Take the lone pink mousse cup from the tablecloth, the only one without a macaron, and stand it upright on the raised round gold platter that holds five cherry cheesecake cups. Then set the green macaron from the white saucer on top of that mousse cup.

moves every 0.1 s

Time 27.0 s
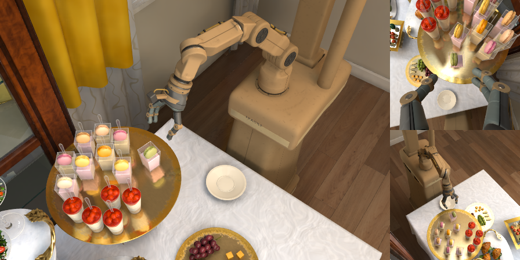C552 R471701406462586467435500576060t500462622i510536623m490536623e532661459

hold
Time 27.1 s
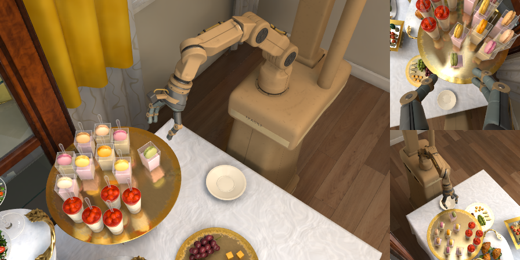C552 R471701406462586467435500576060t500462622i510536623m490536623e532661459

done
